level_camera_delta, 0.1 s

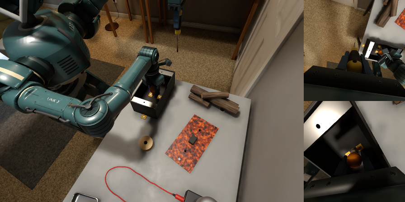R -54 572 452, 0 100 -1, 66 -1 -75, 40. L 72 346 628, 0 100 1, -42 0 -91, 33. Base. Camera 628, -9 82 56, 99 11 0

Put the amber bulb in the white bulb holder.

R502501501500559499498 L500500500500500500467 B500500500
